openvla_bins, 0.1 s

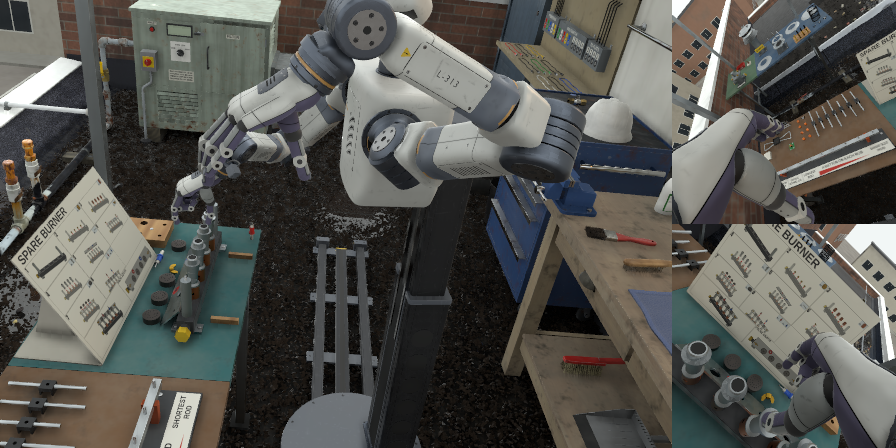R -357 -11 1473, -13 88 45, -96 0 -27, 41, tips 15 8 125, 15 84 126, 6 43 74, -10 40 66, -21 39 59. L -99 -68 747, -10 85 52, 99 2 16, 96, tips 15 12 123, 21 -106 124, 4 -106 125, -13 -107 122, -28 -104 102. Base. Camera 1832, 10 -85 -52

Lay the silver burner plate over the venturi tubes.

126 127 128 127 117 119 99 128 129 128 128 128 128 128 128 128 128 128 128 128 128 128 128 128 128 128 128 128 255 128 128 128 128 128 128 128 128 128 128 128 128 128 128 128 128 128 128
